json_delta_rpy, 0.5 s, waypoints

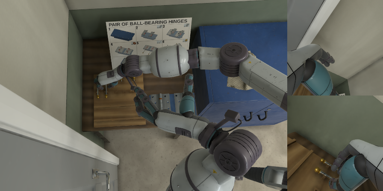R 929 -287 48, 20 8 -98, 91 36 21, 21, tips 21 38 153, 30 78 155, 6 79 154. L 616 -146 707, 43 -82 -37, -85 -51 15, 119, tips 21 14 152, 30 -130 154, 6 -130 154. Base. Camera 602 88 1385, 8 -27 -96, -96 -29 0

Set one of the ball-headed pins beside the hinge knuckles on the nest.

{"right": {"position": {"x": 0.9, "y": 0.6, "z": -16.9}, "thumb": {"thumb_x": 0.1, "thumb_y": 0.0, "thumb_z": 0.0}, "index": {"index_x": 0.0, "index_y": 0.2, "index_z": 0.1}, "middle": {"middle_x": -0.1, "middle_y": 0.3, "middle_z": 0.0}}, "left": {"position": {"x": 0.3, "y": 0.1, "z": 0.2}, "rotation": {"roll": -0.1, "pitch": -0.1, "yaw": 0.1}, "thumb": {"thumb_x": -0.1, "thumb_y": 0.0, "thumb_z": 0.0}, "middle": {"middle_x": -0.1, "middle_y": 0.1, "middle_z": 0.0}}, "base": {"forward": 0.1, "left": -0.1, "turn_left": 0.0}}
